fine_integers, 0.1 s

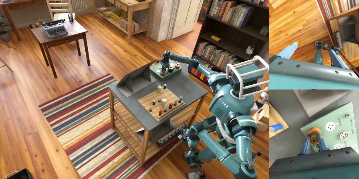R 419 -642 105, 0 0 -100, 41 -91 0, 25. L 366 271 208, 0 0 -100, 0 -100 0, 110. Base. Camera 770 847 1282, -3 -71 -70, -100 -1 5
41895,-64174,10508,30714,6559,14,2525,36647,27075,20786,-31370,21,43,11000,0,0,0

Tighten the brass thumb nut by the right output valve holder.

41898,-64173,10414,31380,1257,12,1818,36654,27085,20773,-31365,21,59,11000,5,-11,1
